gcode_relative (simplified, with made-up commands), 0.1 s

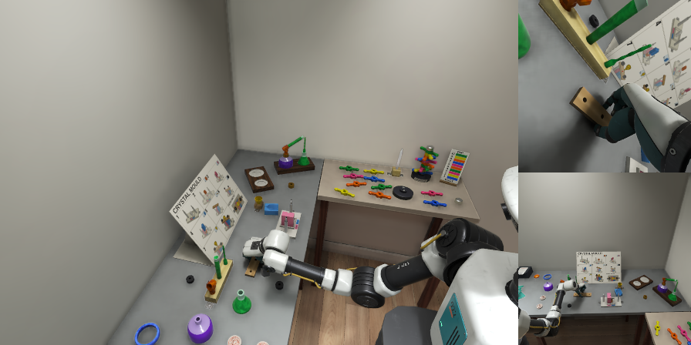R 578 -376 15, -2 -35 -94, 100 -6 0, 20, tips 15 22 124, 15 72 125, 6 43 74, -10 40 66, -22 39 59. Base. Camera 333 375 974, 23 -79 -56, -97 -26 -3

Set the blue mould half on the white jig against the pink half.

G91 G1 X-0.6 Y-2.9 Z12.7 A0.1 B0.1 C0.0 S4.4
M100 (thumb) 0.1 1.3 0.0
M100 (index) 0.0 -1.3 0.0
